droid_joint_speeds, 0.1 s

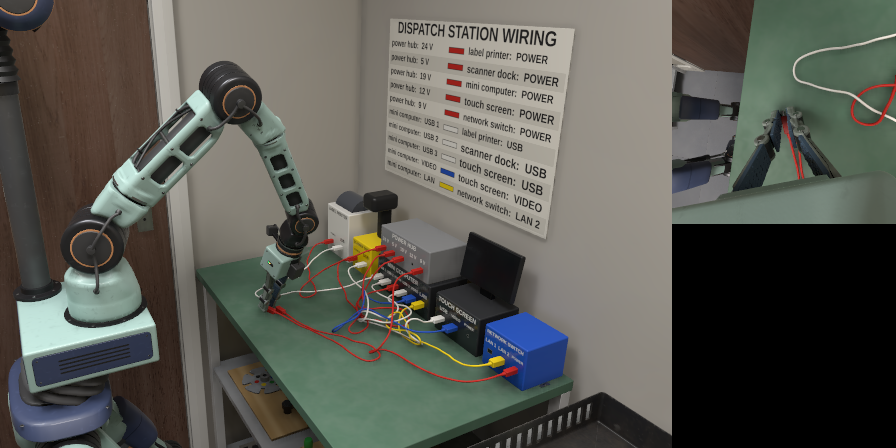R joints 16 40 24 117 15 34 -121, 415 136 26, -16 39 -91, 93 36 0, 12. Torso joints 341. Base. Camera -78 -1112 730, 45 82 -35, 88 -48 1

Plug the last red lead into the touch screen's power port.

[0.02, -0.02, 0.01, 0.04, 0.00, -0.02, -0.02, 0.93, 0.000, 0.000, 0.000, 0.00]
